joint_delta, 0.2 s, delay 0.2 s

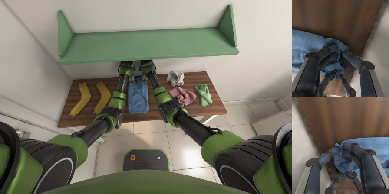R joints -21 40 61 -10 -63 -159, 719 15 818, -2 6 -100, -100 -5 2, 11, tips 0 -14 145, 12 15 146, -12 14 147. L joints -10 32 75 -8 -68 -161, 710 113 820, -1 -7 -100, 99 12 -2, 11, tips 0 14 145, 12 -14 146, -12 -15 146. Torso joints 540. Base. Camera 102 0 1531, 52 0 -85, 0 -100 0

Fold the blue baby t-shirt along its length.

R498488518500492501489t500508500i500493500m500492500 L498489513497498502489t500492500i500507501m500506501 B500500500
